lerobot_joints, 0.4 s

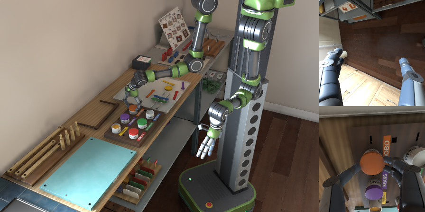R joints 7 1 88 -28 -62 -130, 509 -311 73, -2 3 -100, -66 75 4, 49, tips 0 -33 144, 12 33 146, -12 33 146. L joints 26 -17 120 5 -109 6, 386 358 165, 50 24 -83, -69 -46 -55, 126, tips 0 75 145, 12 -74 147, -12 -74 147. Torso joints 816. Base. Camera 1135 1395 1305, -36 -75 -56, -90 43 0
{"right_j1.pos": 6.6, "right_j2.pos": 1.1, "right_j3.pos": 87.9, "right_j4.pos": -27.7, "right_j5.pos": -61.6, "right_j6.pos": -130.3, "right_grip.pos": 39, "right_thumb_x.pos": 0.0, "right_thumb_y.pos": -32.8, "right_thumb_z.pos": 144.1, "right_index_x.pos": 11.5, "right_index_y.pos": 33.2, "right_index_z.pos": 146.2, "right_middle_x.pos": -11.5, "right_middle_y.pos": 32.6, "right_middle_z.pos": 146.2, "left_j1.pos": 25.9, "left_j2.pos": -17.2, "left_j3.pos": 120.5, "left_j4.pos": 4.8, "left_j5.pos": -109.1, "left_j6.pos": 6.3, "left_grip.pos": 100, "left_thumb_x.pos": 0.0, "left_thumb_y.pos": 75.2, "left_thumb_z.pos": 145.4, "left_index_x.pos": 11.5, "left_index_y.pos": -74.1, "left_index_z.pos": 146.5, "left_middle_x.pos": -11.5, "left_middle_y.pos": -74.1, "left_middle_z.pos": 146.5, "t1.pos": 816.0, "forward.pos": 0.0, "left.pos": 0.0, "turn_left.pos": 0.0}

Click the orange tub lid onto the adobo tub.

{"right_j1.pos": 6.7, "right_j2.pos": 1.6, "right_j3.pos": 84.9, "right_j4.pos": -28.2, "right_j5.pos": -59.5, "right_j6.pos": -129.2, "right_grip.pos": 27, "right_thumb_x.pos": 0.0, "right_thumb_y.pos": 3.2, "right_thumb_z.pos": 129.9, "right_index_x.pos": 11.5, "right_index_y.pos": 0.9, "right_index_z.pos": 135.9, "right_middle_x.pos": -11.5, "right_middle_y.pos": 1.4, "right_middle_z.pos": 136.0, "left_j1.pos": 25.6, "left_j2.pos": -17.0, "left_j3.pos": 120.3, "left_j4.pos": 4.7, "left_j5.pos": -109.2, "left_j6.pos": 6.6, "left_grip.pos": 100, "left_thumb_x.pos": 0.0, "left_thumb_y.pos": 75.2, "left_thumb_z.pos": 145.4, "left_index_x.pos": 11.5, "left_index_y.pos": -74.1, "left_index_z.pos": 146.5, "left_middle_x.pos": -11.5, "left_middle_y.pos": -74.1, "left_middle_z.pos": 146.5, "t1.pos": 815.8, "forward.pos": 0.0, "left.pos": -0.1, "turn_left.pos": 0.0}
